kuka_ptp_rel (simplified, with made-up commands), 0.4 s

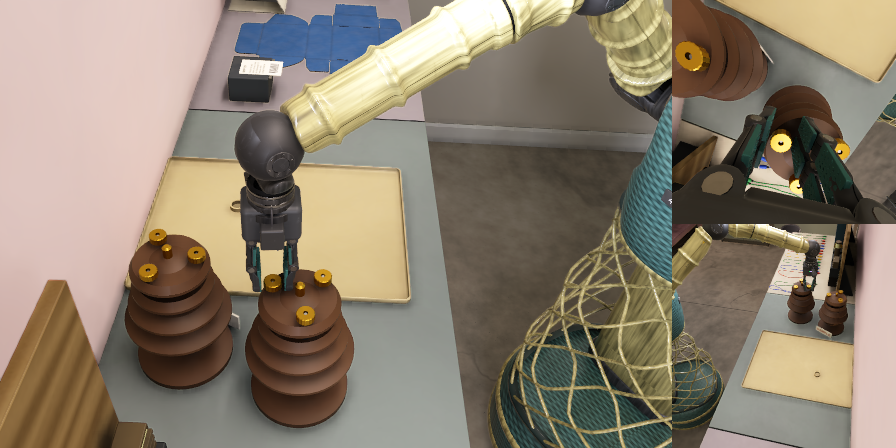R joints 131 -12 -12 67 18 -66 107, 931 -161 1064, 1 -1 -100, -92 40 -1, 33. Torso joints 604. Base. Camera 1189 420 1765, -39 -62 -69, -87 49 5

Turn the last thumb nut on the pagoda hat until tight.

PTP_REL {A1 -0.95, A2 6.41, A3 10.24, A4 -3.16, A5 -12.93, A6 -0.64, A7 -43.46}
